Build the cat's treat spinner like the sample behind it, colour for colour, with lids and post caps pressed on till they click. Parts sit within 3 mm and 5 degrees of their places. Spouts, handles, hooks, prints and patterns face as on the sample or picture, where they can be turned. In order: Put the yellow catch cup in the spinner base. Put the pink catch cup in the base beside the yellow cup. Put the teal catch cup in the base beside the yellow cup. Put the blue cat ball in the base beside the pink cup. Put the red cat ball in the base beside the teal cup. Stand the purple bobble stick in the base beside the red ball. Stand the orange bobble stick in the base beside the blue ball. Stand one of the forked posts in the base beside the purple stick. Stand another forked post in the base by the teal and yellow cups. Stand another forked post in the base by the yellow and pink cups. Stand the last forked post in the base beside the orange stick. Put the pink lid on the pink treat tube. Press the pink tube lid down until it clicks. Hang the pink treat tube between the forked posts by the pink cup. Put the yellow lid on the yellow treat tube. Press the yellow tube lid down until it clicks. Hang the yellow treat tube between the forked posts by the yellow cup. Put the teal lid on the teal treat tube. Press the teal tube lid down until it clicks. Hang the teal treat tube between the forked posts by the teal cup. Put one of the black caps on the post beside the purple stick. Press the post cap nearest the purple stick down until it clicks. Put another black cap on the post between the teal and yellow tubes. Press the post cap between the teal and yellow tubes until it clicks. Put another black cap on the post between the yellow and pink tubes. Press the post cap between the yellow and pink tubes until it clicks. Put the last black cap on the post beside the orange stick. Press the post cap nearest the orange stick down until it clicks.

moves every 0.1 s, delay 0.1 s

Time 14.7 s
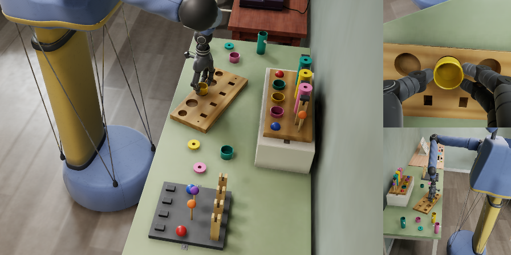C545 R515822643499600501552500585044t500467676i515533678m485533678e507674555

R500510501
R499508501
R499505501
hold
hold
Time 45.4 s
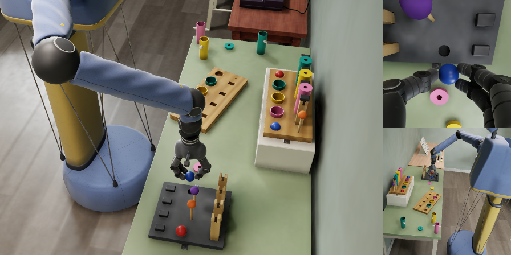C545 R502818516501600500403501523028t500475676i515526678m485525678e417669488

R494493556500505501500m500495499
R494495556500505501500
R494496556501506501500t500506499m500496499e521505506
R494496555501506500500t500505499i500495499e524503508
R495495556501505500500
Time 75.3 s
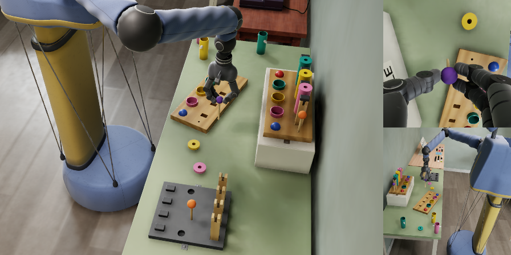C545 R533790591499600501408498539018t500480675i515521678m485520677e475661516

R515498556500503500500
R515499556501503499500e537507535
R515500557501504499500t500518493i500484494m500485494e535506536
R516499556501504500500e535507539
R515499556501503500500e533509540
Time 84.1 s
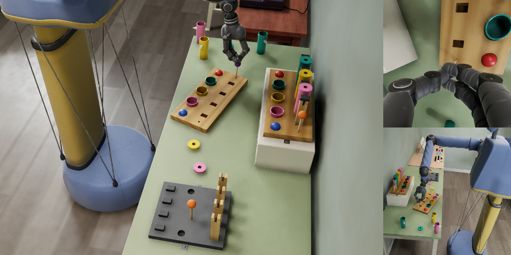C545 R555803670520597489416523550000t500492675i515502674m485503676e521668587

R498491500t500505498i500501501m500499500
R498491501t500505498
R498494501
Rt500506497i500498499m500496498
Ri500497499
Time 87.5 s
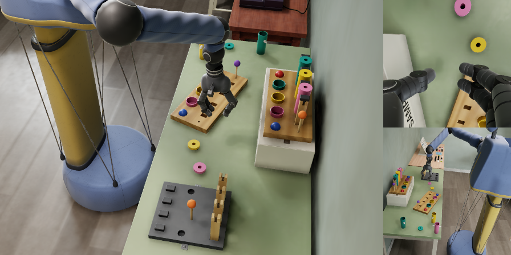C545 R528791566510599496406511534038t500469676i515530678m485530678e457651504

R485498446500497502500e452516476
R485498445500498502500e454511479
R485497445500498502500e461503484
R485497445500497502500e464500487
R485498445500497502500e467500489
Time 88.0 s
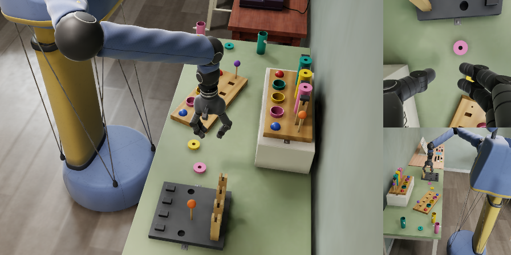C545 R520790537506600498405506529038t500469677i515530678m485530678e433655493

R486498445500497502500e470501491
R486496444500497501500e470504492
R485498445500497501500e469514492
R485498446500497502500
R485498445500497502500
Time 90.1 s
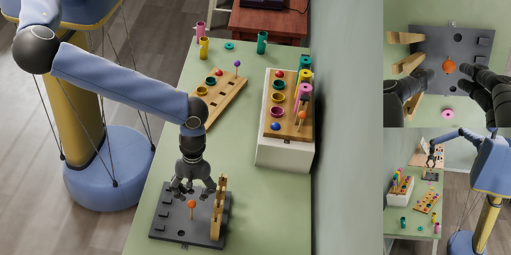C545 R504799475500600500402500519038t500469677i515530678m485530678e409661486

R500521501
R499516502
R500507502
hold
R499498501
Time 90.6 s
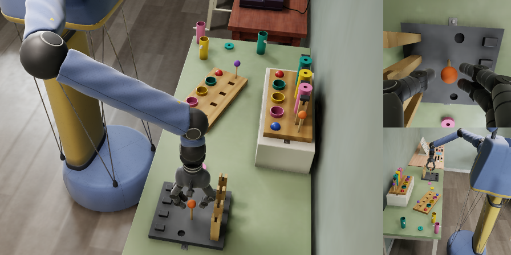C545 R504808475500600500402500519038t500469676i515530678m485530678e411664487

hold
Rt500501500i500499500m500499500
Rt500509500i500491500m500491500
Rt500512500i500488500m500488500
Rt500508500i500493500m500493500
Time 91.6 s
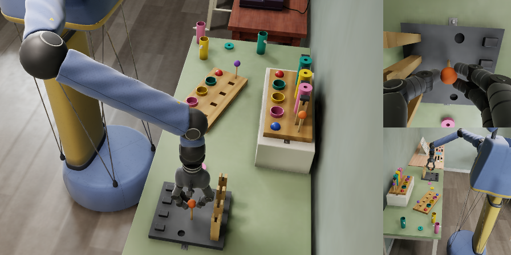C545 R504808475501600500402500519019t500479676i515520677m485521677e411664487

R499486501
R499483501
R497479501
R494476502
R491478503
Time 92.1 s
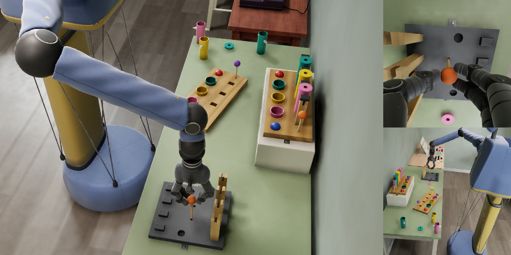C545 R503800475501600500402501519018t500479676i515520677m485520678e406661486

R491483503e494493500
R494490502e499496500
R497495501
hold
hold
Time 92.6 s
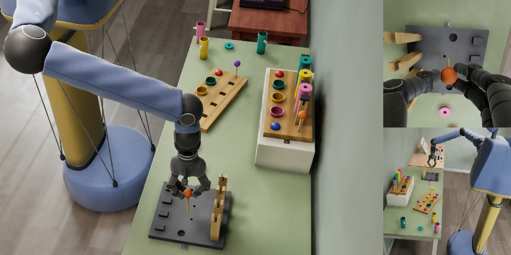C545 R500795475501600500402501519018t500479676i515520677m485520678e403659485

hold
hold
hold
R499497502
hold
hold
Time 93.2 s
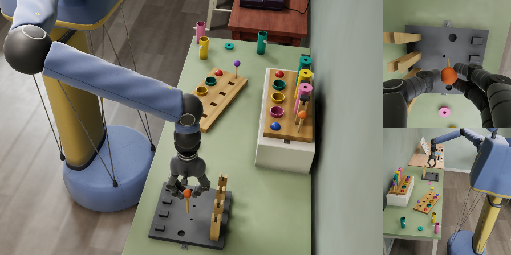C545 R500795475501600500402501519018t500479676i515520677m485520678e403659485

R500497502
R500493505
R500488510
R501486522
R502488534500501501500
R503490545500503501500
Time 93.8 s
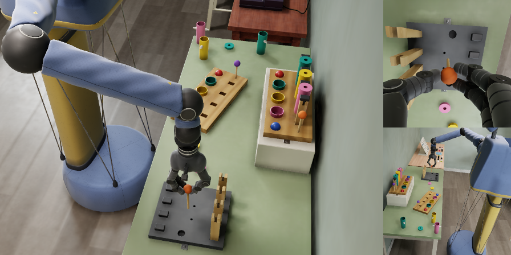C545 R501791481501600500402501519018t500479676i515520677m485520678e402658485

R504493552501505500500e510499502
R504496555501505500500e513497502
R504497556501505500500
R504498556501505500500
R504500555501505500500
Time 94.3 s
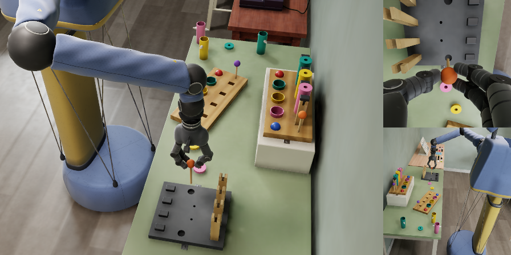C545 R503788505501600500404500527018t500479676i515520677m485520678e407657486

R504499555501505500500e524501505
R504499556501505500500e526501506
R504499556501504500500e526502506
R504500555501504500500e529504508
R505497555501505500500e530500508
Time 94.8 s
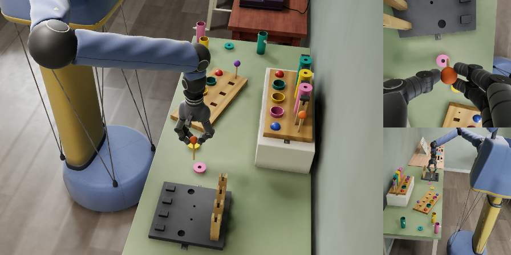C545 R506789533500600500406500535018t500479676i515520677m485520678e419658488

R503500556501505500500e534503511
R504499555501505500500
R504500555501505500500
R504500556501505500500
R504501555501504500500e540504518
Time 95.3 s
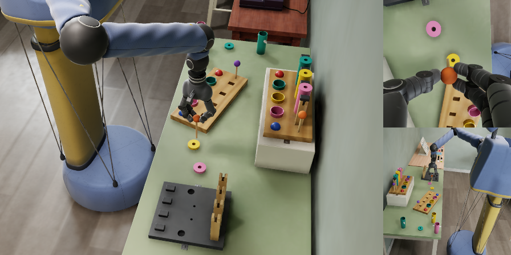C545 R509789564501600501410500544018t500479676i515520677m485520678e442659496

R505502555501504500500
R505504554501504500500
R502509547500504500500
R502509537e528510516
R501510525501501500500e517507510
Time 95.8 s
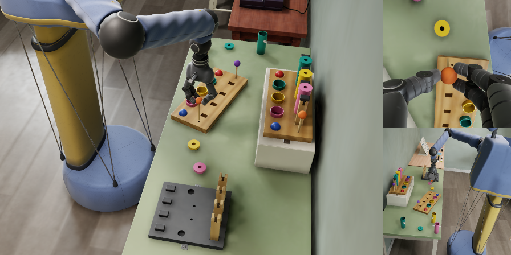C545 R511793590500600501414500551018t500479676i515520677m485520678e462663507

R501509514
R500504505
R499502502
hold
hold
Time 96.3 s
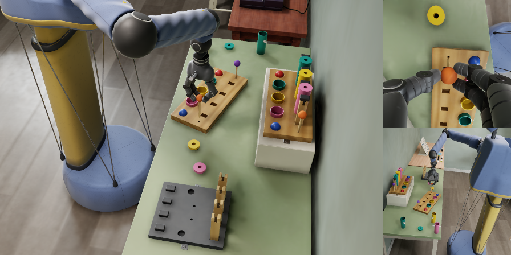C545 R512796595500600502414499551018t500479676i515520677m485520678e465665509

Rm500484494
hold
hold
R500499501
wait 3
R498504502
R498509502
R497511502
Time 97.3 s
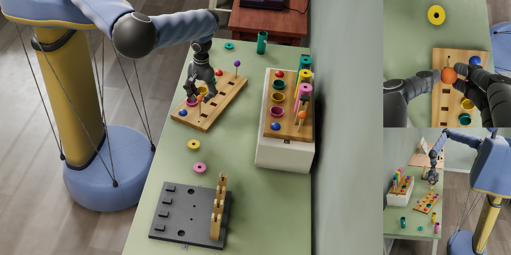C545 R512797595500600502414499551018t500479676i515520677m485520678e465665509

R498509502
R498505502
hold
hold
R500501501
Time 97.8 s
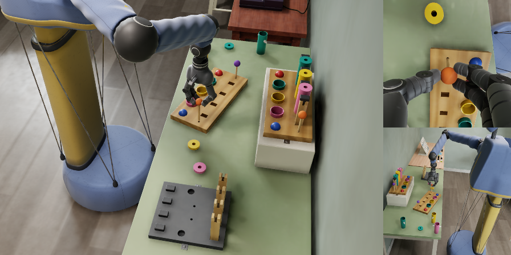C545 R511801596500600502414499551018t500479676i515520677m485520678e466668509

R500504501
R499505501
R499505501
R499505501
R499505501
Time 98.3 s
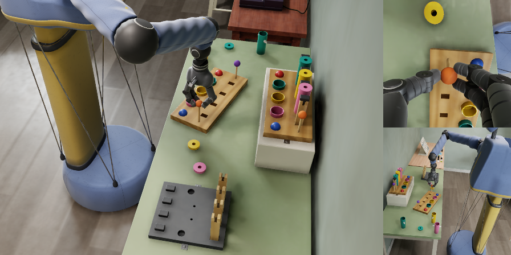C545 R512804595500600502414499551018t500479676i515520677m485520678e466670509

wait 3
R499500502t500509497i500492498m500492497
R499499502t500499500i500499500m500499500
Rt500499500i500501500m500501500
R499498502t500498500i500502500m500502500
R498494502499500499500
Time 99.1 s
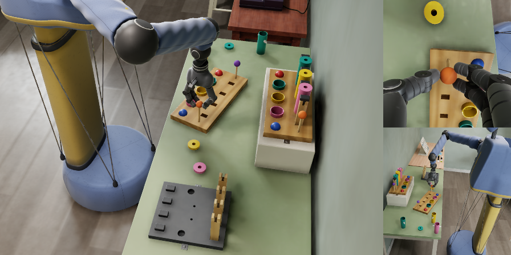C545 R512804595500600502414499551022t500476676i515522678m485522678e466670510

R498489502498500497500
R497485502495501493500
R497483503492501489500i500501500m500501500e505490502
R497484503492501489500t500499500i500502500m500502500
R498487503493500491500
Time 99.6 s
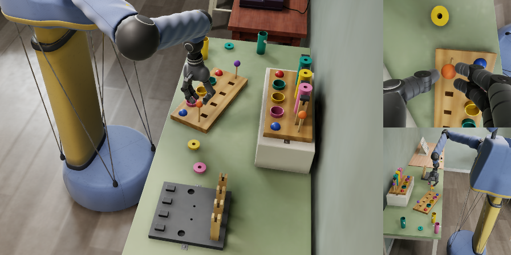C545 R511798596512599494415513551024t500476676i515523678m485523678e467667510

R499492502496500494500
Rt500499500
hold
hold
hold
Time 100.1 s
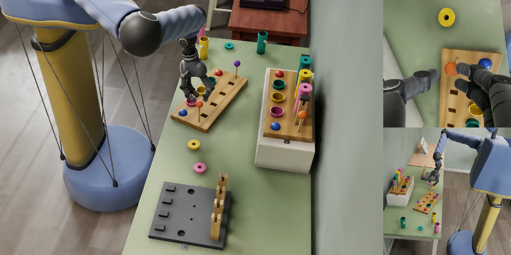C545 R511796596519598490416521551027t500475676i515524678m485524678e469666512

hold
R499499502
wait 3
Rt500503500i500496500m500496500
hold
Rt500503500i500496500m500496500
Rt500503500i500496500m500496500
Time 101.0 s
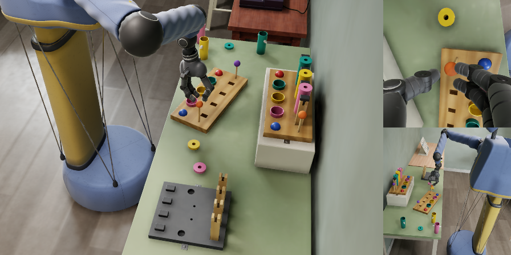C545 R511796596519598490416521551021t500477676i515521678m485521678e469666512

Rt500503500i500496500m500496500
Rt500503500i500496500m500496500
Rt500503501i500496500m500496500
Rt500503501i500496500m500496500
Rt500504500i500496500m500496500
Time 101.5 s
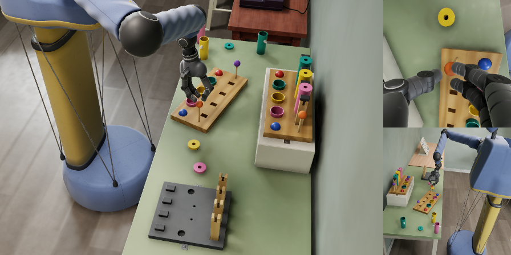C545 R511796596519598490416521551011t500481677i515515678m485515678e469666512

Rt500505500i500496500m500495500
Rt500505500i500495500m500495500
Rt500505500m500495500
Rt500505500i500495500m500495500
Rt500505500
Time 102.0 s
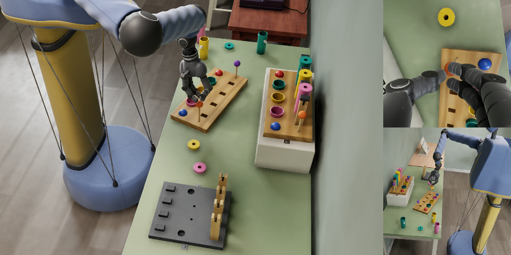C545 R511796596519598490416521551000t500489676i515509678m485509678e469666512

R499501501t500505498i500496499m500496499
R499505501t500512495i500491496m500491496
R499508502t500518490i500485493m500485493
R499509503t500516492i500487494m500487494
R499510503t500509496i500492497m500492497
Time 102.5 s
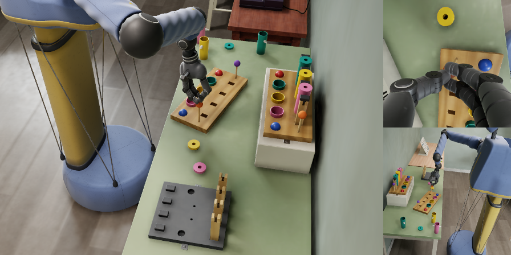C545 R511799596519598490416521551000t500495675i515504676m485504677e469667512

R499511502i500494498m500494498
R499513501t500516492i500489495m500489495
R499515500t500517491i500489495m500488495
R498515501
R498514501t500514493i500491496m500491496e499508501
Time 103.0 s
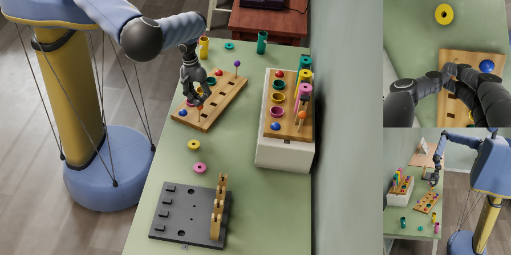C545 R511803596519598489417522551000t500494675i515502675m485502676e470671512

R498515501t500511495i500495498m500494498
Rt500507497i500498500m500498499
Rt500504499i500502502m500501501
Rt500503500i500503503m500503502
Rt500503500
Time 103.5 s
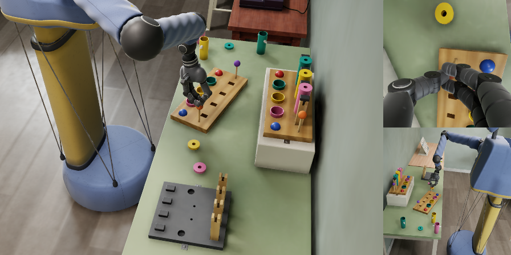C545 R511803597520597489417522551000t500492675i515500674m485500675e470671513

R497510500
R497503500
R497497500
R498492501500500501500
R498491502
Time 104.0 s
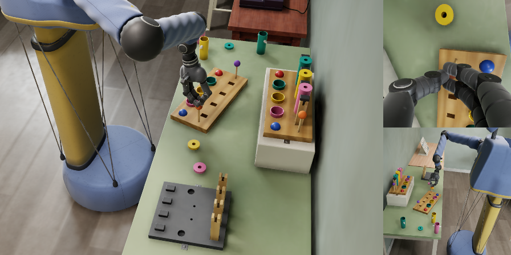C545 R511802596519598490416521551000t500493676i515504677m485504677e470670512

Rt500503499m500499500
R499496502i500499500
Ri500499499
Rt500503499
hold
R499499501t500504498i500498499m500498499
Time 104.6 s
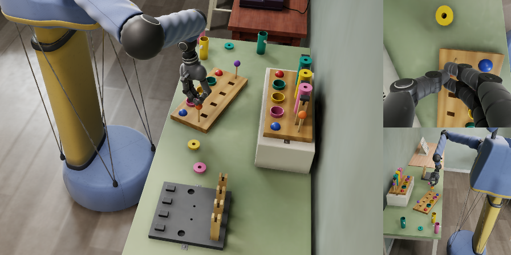C545 R511800596518598490416521551000t500494676i515504677m485504677e470669512

Rt500501500i500500501m500501500
Rt500499500i500502501
hold
Rm500501500
Ri500501500
hold
Rt500501500
R499497501t500499500m500501500
R500491500t500492501i500508501m500508501
R501485494500501500500t500483501i500517501m500517501
R503482482500504500500t500481501i500517501m500517501
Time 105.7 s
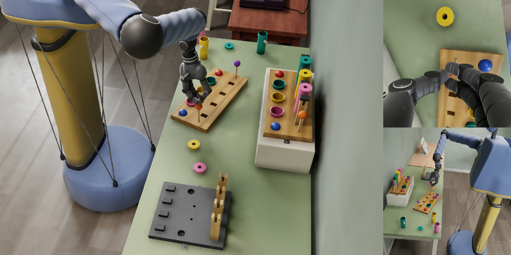C545 R511798596519598490416521551000t500489676i515508678m485508677e469668512

R505483469501509501500t500486500i500515500m500515500e472486479
R508485459502514501500t500493500i500508500m500508500e465487477
R509488455503517501500e462490477
R510491454503518502500
R511492453503519502500
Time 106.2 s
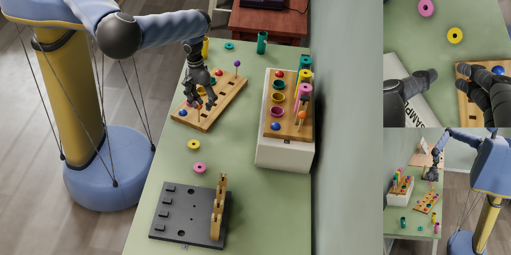C545 R515791577515598489429518568030t500472677i515526678m485525678e456661503

R510494454503519501500
R509494453503519501500
R509494453503519501500
R509494452503519501500e478496491
R509494454502518501500
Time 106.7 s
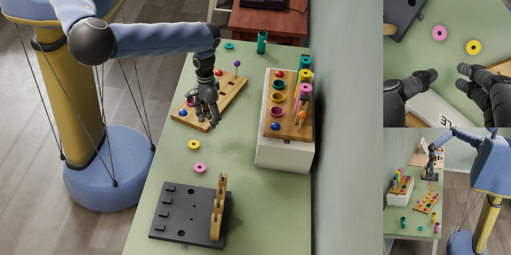C545 R520789552508599492456511589031t500472677i515526678m485526678e439660495

R510493453502518501500
R510494454503519502500
R509494453503519502500
R510495453502519501500e492499497
R509496452502519501500
